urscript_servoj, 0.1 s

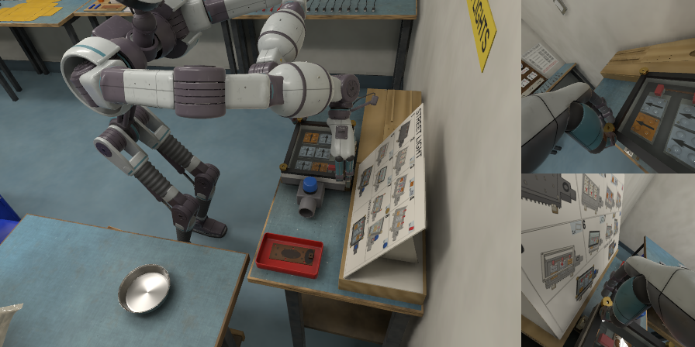R joints 136 16 -122 84 -95 94 -39, 817 -94 916, 0 0 -100, 22 -98 0, 17, tips 21 37 153, 34 75 154, 9 74 154. L joints 129 35 -109 126 72 -108 154, 594 130 916, 0 0 -100, -43 -90 0, 17, tips 22 -38 153, 34 -75 154, 9 -76 154. Torso joints 403. Base. Camera 995 -907 1769, -35 61 -71, 91 39 -12
servoj([2.3653, 0.2857, -2.1283, 1.4692, -1.6577, 1.6380, -0.6758]) # right
rq_move(218) # right
set_thumb([0.021, 0.037, 0.153]) # right
set_index([0.034, 0.075, 0.154]) # right
set_middle([0.009, 0.074, 0.154]) # right
servoj([2.2566, 0.6110, -1.9090, 2.1939, 1.2638, -1.8844, 2.6858]) # left
rq_move(218) # left
set_thumb([0.022, -0.038, 0.153]) # left
set_index([0.034, -0.075, 0.154]) # left
set_middle([0.009, -0.076, 0.154]) # left
set_torso([0.403])
set_base([0.000, 0.000, 0.0000])

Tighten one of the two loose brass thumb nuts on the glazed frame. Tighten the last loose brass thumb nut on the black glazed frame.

servoj([2.3537, 0.2673, -2.1174, 1.4203, -1.6075, 1.6849, -0.6076]) # right
rq_move(252) # right
set_thumb([0.023, 0.052, 0.149]) # right
set_index([0.032, 0.067, 0.152]) # right
set_middle([0.008, 0.066, 0.151]) # right
servoj([2.3124, 0.6930, -1.9724, 2.3014, 1.0581, -1.7138, 2.3489]) # left
rq_move(249) # left
set_thumb([0.023, -0.053, 0.148]) # left
set_index([0.033, -0.069, 0.152]) # left
set_middle([0.008, -0.066, 0.151]) # left
set_torso([0.401])
set_base([0.000, 0.000, 0.0004])
